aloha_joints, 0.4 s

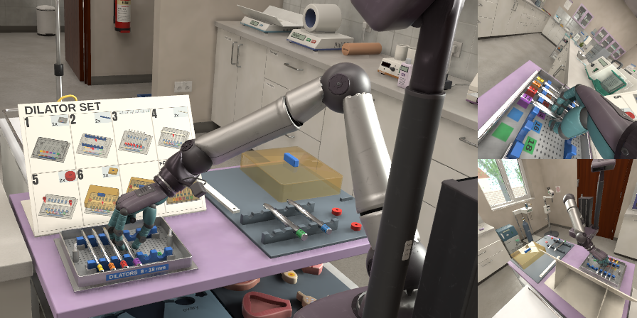R joints -4 36 35 95 41 33 -89, 456 384 33, 0 21 -98, 5 98 21, 17, tips 15 30 125, 23 62 126, 6 61 125, -10 42 56, -22 42 51. Torso joints 609. Base. Camera -605 758 679, 80 -47 -36, -48 -87 8
[-0.065, 0.636, 0.615, 1.658, 0.710, 0.572, -1.560, 0.18, 0.015, 0.030, 0.125, 0.023, 0.062, 0.126, 0.006, 0.061, 0.125, -0.010, 0.042, 0.056, -0.022, 0.042, 0.051, 0.609, 0.000, 0.000, 0.000]

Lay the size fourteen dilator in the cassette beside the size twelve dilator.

[-0.048, 0.516, 0.579, 1.655, 0.711, 0.688, -1.503, 0.20, 0.015, 0.030, 0.125, 0.023, 0.064, 0.126, 0.006, 0.064, 0.126, -0.010, 0.042, 0.059, -0.021, 0.040, 0.053, 0.609, 0.000, 0.000, 0.000]
